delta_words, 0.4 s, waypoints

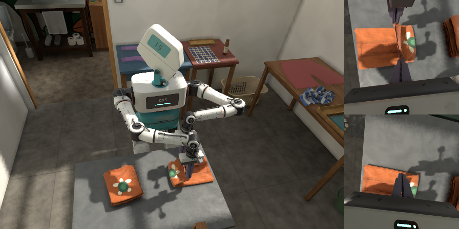R 162 1172 737, 0 99 -17, -96 -5 -26, 3. L 122 1173 886, -12 94 -31, -95 -20 -24, 3. Base. Camera 2069, 4 68 73, 100 -6 0

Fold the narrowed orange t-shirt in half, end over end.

R left 21 near 9 cw 3 close 3 L left 15 near 6 cw 2 close 3 B500500530
